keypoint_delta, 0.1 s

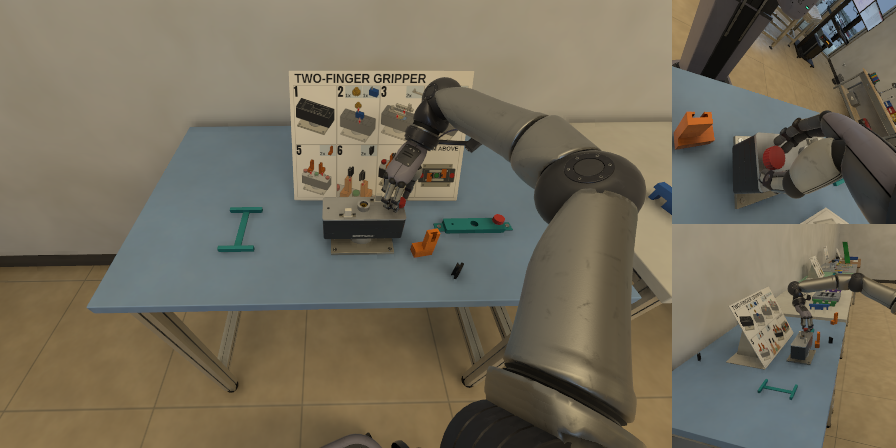R 131 427 438, 0 100 1, -70 1 -72, 31, tips 12 18 104, 20 61 105, 5 61 105, -9 33 55. Base. Head -20 49. Camera 540, 0 75 66, 100 0 0

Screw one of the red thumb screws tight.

R499500501486500498514499499t501504500i500495500m500495500r500500500 B500500500
